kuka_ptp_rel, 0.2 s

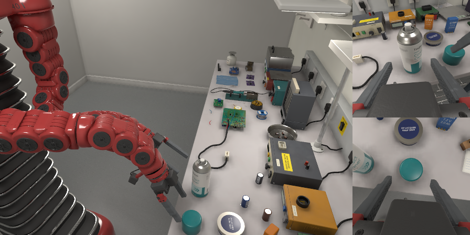R joints 42 27 -34 0 -18 -20 20, 766 -68 949, 45 7 -89, 16 -99 0, 80. L joints 12 2 -30 26 -27 -16 -39, 711 93 966, 89 -6 -45, -7 -100 0, 80. Torso joints 755. Camera 921 -526 1601, -29 78 -55, 94 34 0

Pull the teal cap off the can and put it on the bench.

END
